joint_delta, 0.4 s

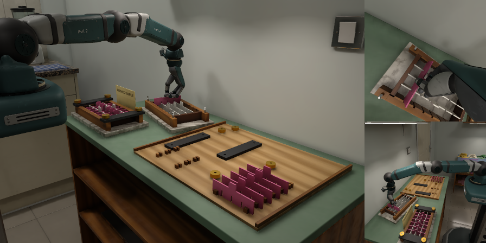R joints -20 80 28 73 41, 677 264 904, -58 20 -79, 74 -28 -61, 0, tips 37 56 116, 20 42 118, 5 40 110. Torso joints 703. Base. Camera -95 -826 1254, 58 74 -33, 78 -62 -1

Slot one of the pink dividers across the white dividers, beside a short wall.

R499507495500502500t494505498i500500500m500500500 B500500500
